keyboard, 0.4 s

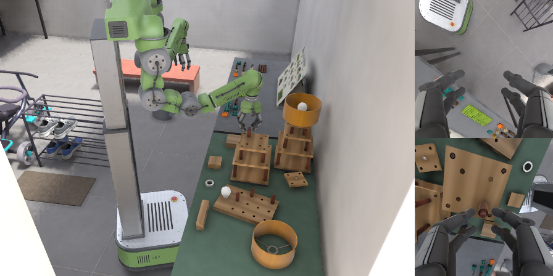R 209 982 1436, 0 100 0, -100 0 -8, 28, tips 18 -22 147, 18 22 147, -18 22 147, -18 -22 146. L -148 964 2072, 0 100 0, -53 0 85, 69, tips 18 43 147, 18 -43 147, -18 -43 146, -18 43 147. Base. Camera 1228, 1 59 81, 100 -1 0

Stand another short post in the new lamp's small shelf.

R> d1 r31 s9 e2
